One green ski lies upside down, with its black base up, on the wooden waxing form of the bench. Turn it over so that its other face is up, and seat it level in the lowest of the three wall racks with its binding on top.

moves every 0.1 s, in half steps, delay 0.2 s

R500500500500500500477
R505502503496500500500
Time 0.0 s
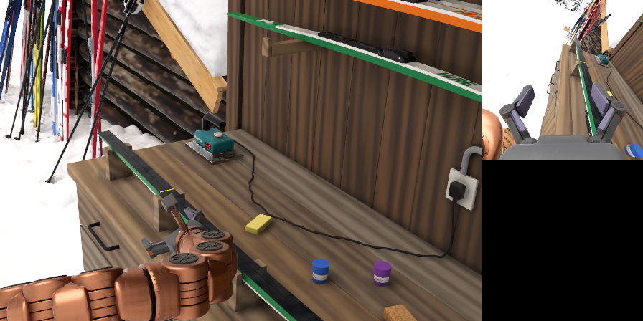C525 R462671530454524585577462552096e449648436

R511502509491502499500
R521506519482504495500
R533510531469506492500
R547514542458510492500e512428581
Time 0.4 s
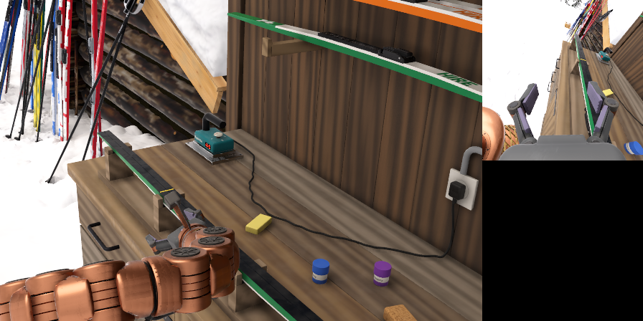C525 R464672531455528585577464553081e449646438

R554518549452512490500e516432594
R556522553450512489500
R558526554448512488500
R560530558447514487500
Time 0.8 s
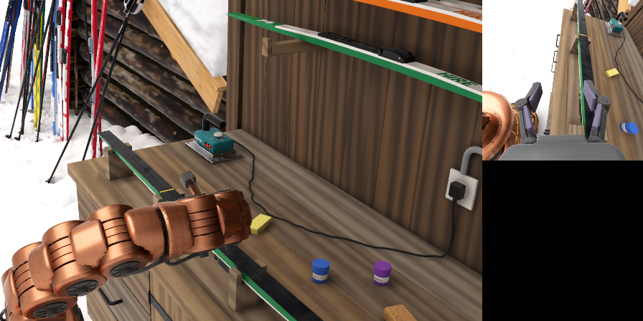C525 R474675540462556574578476558073e452633454

R560534558448514485500
R554534556449512486500
R548532550454510490500
R538528541465510492500
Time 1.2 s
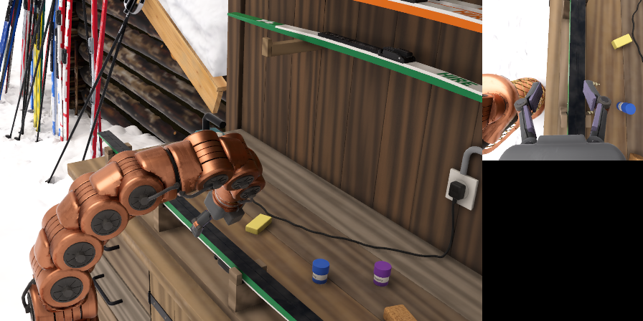C525 R486681552474584548581492558073e454623484

R524522525478506493500
R515512514489504495500
hold
hold
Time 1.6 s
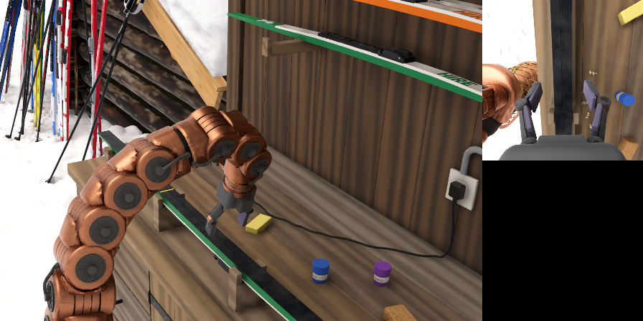C525 R493686560482594529584500555073e458624506

hold
R500498500500500500500
R500502500
R496516502
R492530505
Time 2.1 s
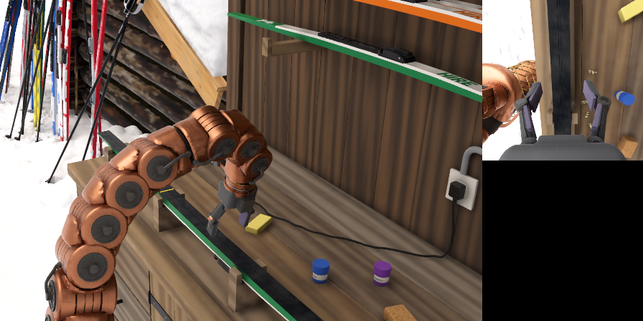C525 R493686560482594528584500554073e458624507

R486548510500502500500
R484562514
R486562515
R490556512
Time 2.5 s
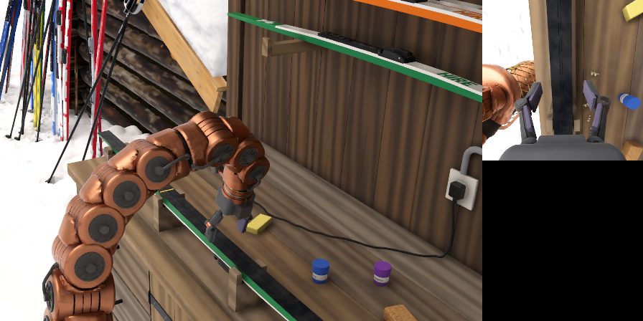C525 R491693561482594528584500554073e457625508

R493538510
R496524507
R498508503
hold
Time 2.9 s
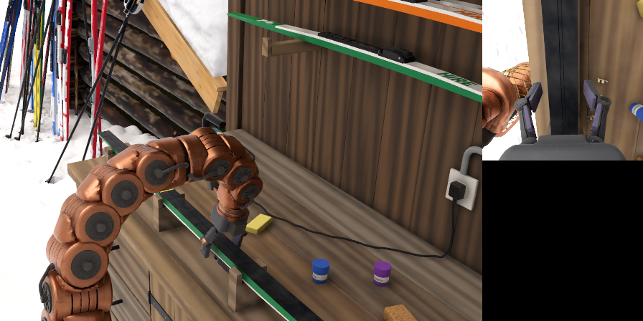C525 R489705564482594528585501553073e455629512

hold
hold
R500500500500500500460
R500500500500500500460
